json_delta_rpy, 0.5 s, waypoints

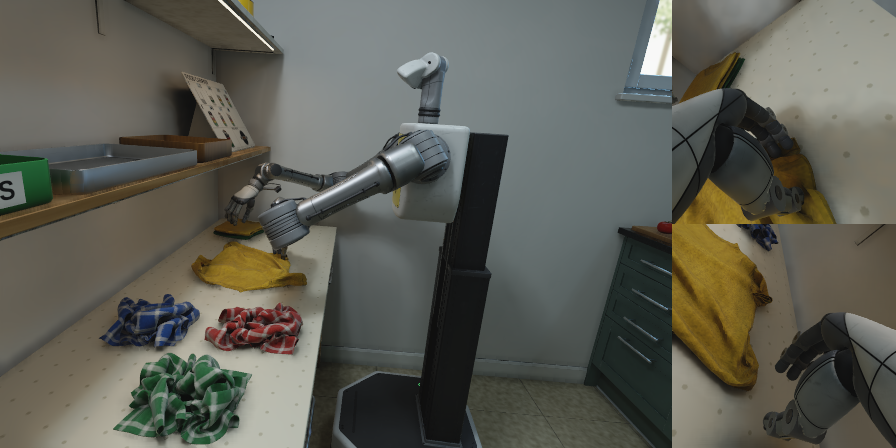R 728 -223 903, 24 2 -97, 37 92 11, 46, tips 14 20 134, 25 82 136, 7 82 135, -11 82 131. L 518 -111 817, 1 -2 -100, -33 94 -3, 43, tips 14 -21 134, 25 -80 135, 6 -80 135, -11 -81 131. Base. Camera 216 1201 1313, 8 -96 -26, -99 -10 7

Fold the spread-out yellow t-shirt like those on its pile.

{"right": {"position": {"x": 0.3, "y": -0.2, "z": -0.2}, "rotation": {"roll": -0.1, "pitch": 0.2, "yaw": -0.1}, "thumb": {"thumb_x": -0.4, "thumb_y": -0.6, "thumb_z": -0.1}, "index": {"index_x": 0.0, "index_y": 1.0, "index_z": 0.0}, "middle": {"middle_x": 0.0, "middle_y": 0.1, "middle_z": 0.0}, "ring": {"ring_x": 0.0, "ring_y": -0.2, "ring_z": 0.6}}, "left": {"position": {"x": 0.0, "y": 0.0, "z": -1.6}, "rotation": {"roll": 0.0, "pitch": 0.2, "yaw": -0.4}, "grip": 0.29, "thumb": {"thumb_x": 1.5, "thumb_y": -8.4, "thumb_z": 0.8}, "index": {"index_x": 0.0, "index_y": 7.5, "index_z": 0.8}, "middle": {"middle_x": 0.0, "middle_y": 7.1, "middle_z": 1.0}, "ring": {"ring_x": 0.0, "ring_y": 7.8, "ring_z": 0.0}}, "base": {"forward": 0.2, "left": -0.9, "turn_left": 0.0}}
